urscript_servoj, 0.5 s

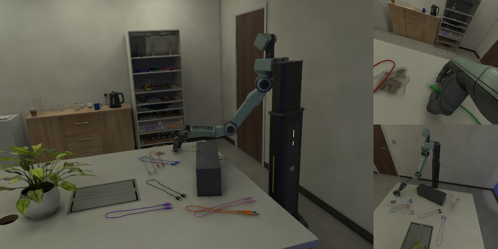R joints -46 31 64 -33 -68 88, 644 444 752, 18 31 -93, 87 -49 0, 20, tips 22 28 129, 23 82 131, 8 52 88, -13 49 78. Torso joints 587. Base. Camera -1241 1668 1574, 78 -57 -26, -60 -80 -5
servoj([-0.7978, 0.5355, 1.1097, -0.5814, -1.1875, 1.5320])
rq_move(211)
set_thumb([0.022, 0.028, 0.129])
set_index([0.023, 0.082, 0.131])
set_middle([0.008, 0.052, 0.088])
set_ring([-0.013, 0.049, 0.078])
set_torso([0.587])
set_base([0.000, 0.000, 0.0000])

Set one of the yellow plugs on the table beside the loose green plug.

servoj([-0.8015, 0.5014, 1.3206, -0.5410, -1.3223, 1.4129])
rq_move(215)
set_thumb([0.022, 0.030, 0.129])
set_middle([0.008, 0.052, 0.090])
set_ring([-0.013, 0.049, 0.079])
set_base([0.000, 0.000, -0.0001])
